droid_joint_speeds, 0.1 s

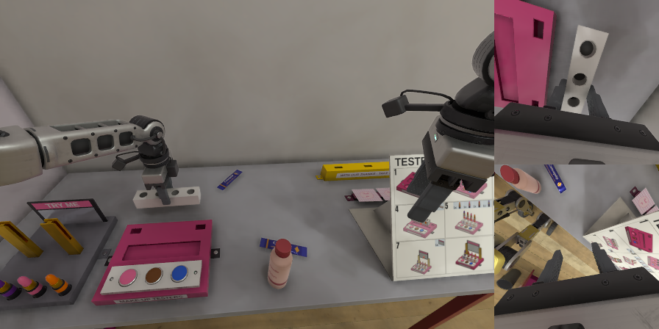R joints 89 77 -66 126 -77 108 -1, 320 -310 252, 0 0 -100, 79 -62 0, 56. L joints 90 22 -109 59 -81 74 -56, 572 169 68, 0 0 -100, 100 -2 0, 38. Torso joints 407. Base. Camera 126 -10 494, 79 -9 -60, -12 -99 0

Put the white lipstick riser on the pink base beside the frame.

[0.00, 0.00, 0.00, 0.00, 0.00, 0.00, 0.00, 0.49, 0.07, 0.09, -0.03, 0.21, -0.01, -0.01, 0.84, 0.71, 0.000, 0.000, 0.000, 0.00]
